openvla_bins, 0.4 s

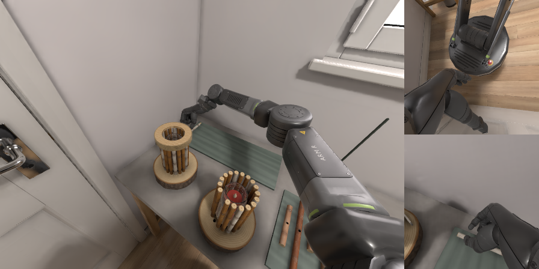R -77 -28 693, -26 90 34, -85 -38 37, 6, tips 15 32 124, 15 62 126, 6 44 74, -10 40 66, -21 39 60. L -341 506 350, -54 66 52, -84 -42 -33, 96, tips 15 12 123, 21 -106 124, 4 -106 125, -13 -107 122, -28 -104 102. Base. Head -24 32. Camera 1273, 7 -76 -65

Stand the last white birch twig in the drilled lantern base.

127 131 132 128 128 128 18 128 128 128 128 128 128 128 128 128 128 128 128 128 128 128 128 128 128 128 128 128 255 128 128 128 128 128 128 128 128 128 128 128 128 128 128 128 128 128 128 128 128
